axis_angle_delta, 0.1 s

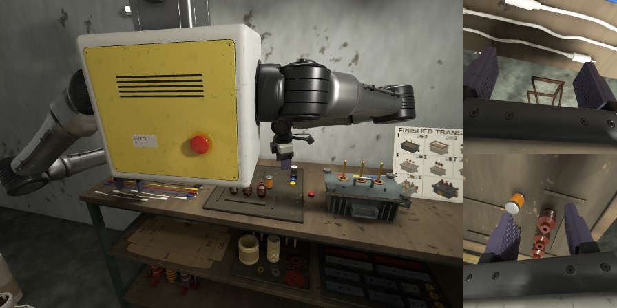R 417 -210 177, 18 -7 -98, -94 -31 -15, 56. L 311 441 61, 0 0 -100, 0 -100 0, 94. Base. Camera -451 -207 573, 90 22 -38, 22 -97 -4

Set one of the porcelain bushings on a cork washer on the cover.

right position: -0.3 4.8 -2.0; rotation: 0.32 0.47 -0.83 9.5
left position: 0.0 0.0 0.0; rotation: -0.97 -0.26 0.03 0.1
base: 0.0 0.0 0.0
